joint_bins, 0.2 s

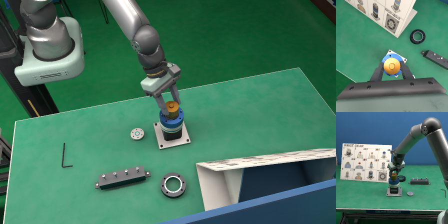R joints 42 27 -8 109 3 21 4, 414 -436 157, 23 -33 -92, -82 -58 0, 45. Torso joints 522. Camera 291 -962 827, 13 60 -79, 97 -23 -2

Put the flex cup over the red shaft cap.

128 130 128 129 128 126 128 81 128
